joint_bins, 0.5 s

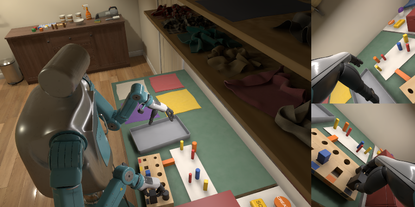R joints -7 37 -32 140 -4 -83 49, 311 -195 98, -1 0 -100, 100 -2 -1, 28, tips 16 26 124, 22 68 125, 4 68 125. L joints 25 -1 -24 130 -8 -115 19, 428 117 243, 0 0 -100, -100 0 0, 96, tips 15 12 123, 21 -106 124, 4 -106 125. Torso joints 367. Base. Camera 265 -756 1033, 13 79 -60, 98 -20 -6

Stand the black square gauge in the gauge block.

124 127 126 118 123 140 130 33 128 128 128 128 128 128 128 128 128 128 128 128 128 128 128 128 255 128 128 128 128 128 128 128 128 128 128 128 128 128
